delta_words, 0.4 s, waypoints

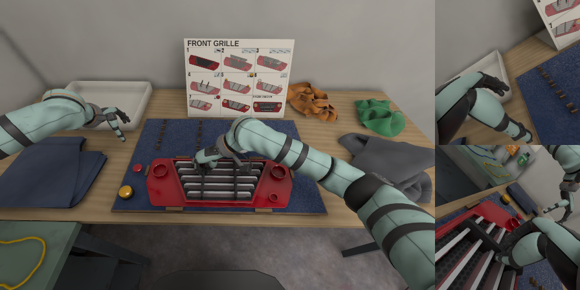R -42 483 281, -13 99 -2, -99 -13 2, 5, tips 13 30 105, 18 48 106, 4 48 105. L -311 431 413, 22 98 4, 18 0 -98, 74, tips 12 4 105, 18 -82 106, 3 -82 105. Base. Head 0 41. Camera 539, 0 78 62, 100 0 0

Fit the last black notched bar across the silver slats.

R left 1 open 12t500494499i500506500m500508500 L right 0 open 1t500500500i500500500m500500500 B500500500
